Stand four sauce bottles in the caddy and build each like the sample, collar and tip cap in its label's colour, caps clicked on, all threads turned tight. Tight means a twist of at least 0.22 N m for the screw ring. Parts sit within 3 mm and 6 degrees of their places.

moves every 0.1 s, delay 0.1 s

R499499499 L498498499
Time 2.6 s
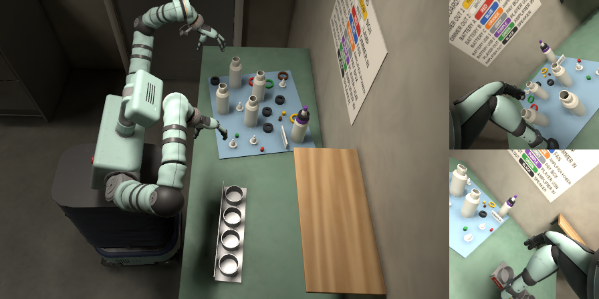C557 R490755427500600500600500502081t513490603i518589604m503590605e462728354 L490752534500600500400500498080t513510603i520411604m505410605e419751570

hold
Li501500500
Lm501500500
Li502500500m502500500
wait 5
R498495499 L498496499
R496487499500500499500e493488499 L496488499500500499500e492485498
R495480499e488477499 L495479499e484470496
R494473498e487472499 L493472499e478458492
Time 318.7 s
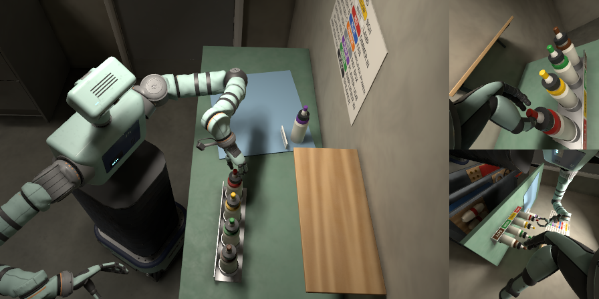C557 R424768307576553462544500590081t513490603i518589604m503590605e317760327 L512771404500600500424500565022t513478604i520443605m505443605e513749488

L507493495
L507498495500500500500
L504499497
L501499500
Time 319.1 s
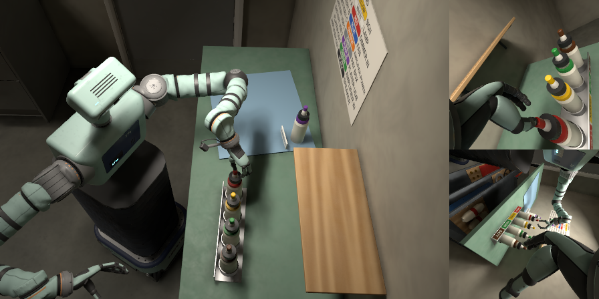C557 R424768306576553462544500590081t513490603i518589604m503590605e317760327 L515770401500600500424500565022t513478604i520443605m505443605e514749486

hold
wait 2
L500500502
L500502502
L500503501
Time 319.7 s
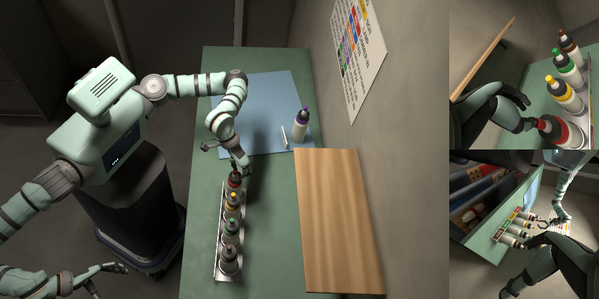C557 R424768306576553462544500590081t513490603i518589604m503590605e317760327 L515770401500600500424500565021t513477604i520443605m505443605e514750486

L500505501t500501500
L500507501
L501509501
L501509501t500502501
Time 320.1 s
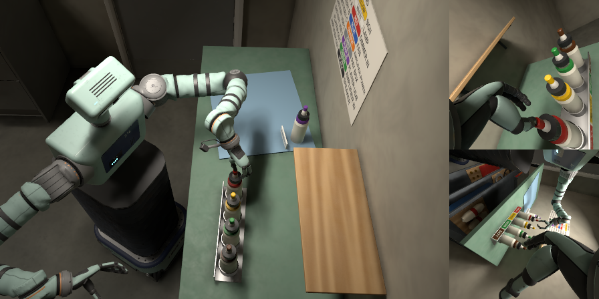C557 R424768307576553462544500590081t513490603i518589604m503590605e317760327 L515771401500600500424500565021t513477603i520443605m505443605e514750486

L501509501
hold
L502510501t501503502
hold
Lt501503502
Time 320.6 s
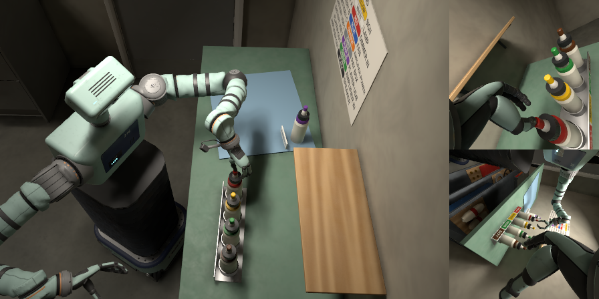C557 R424768307576553462544500590081t513490603i518589604m503590605e317760327 L515771401500600500424500565021t513477604i520443605m505443605e514750486

L501508501t501504502
L501506501e500508500
L501503502
L500501502499500499500t501504501
L499499502t500504501
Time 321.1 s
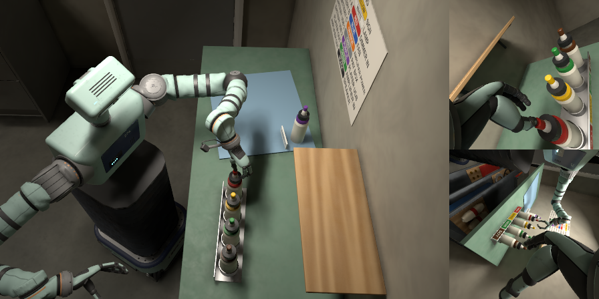C557 R424768306576553462544500590081t513490603i518589604m503590605e317760327 L516771401500600500424500565022t513478605i520443605m505443605e514751486

L499498502
Lt500502500
hold
Lt500500499
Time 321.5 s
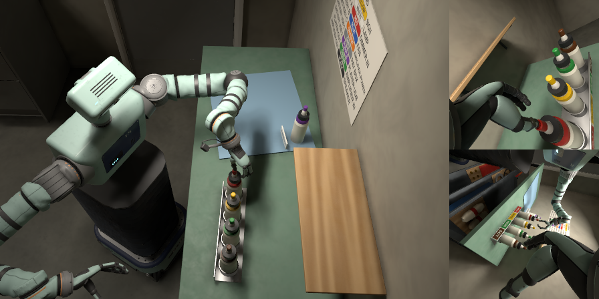C557 R424768306576553462544500590081t513490603i518589604m503590605e317760328 L515770401500600500424501565025t513481606i520443605m505443605e514750486

Lt499499499
L499496500500499500500t499503499i500496500m500496500
L498489496500498500500
L495483488500495500500t500502500
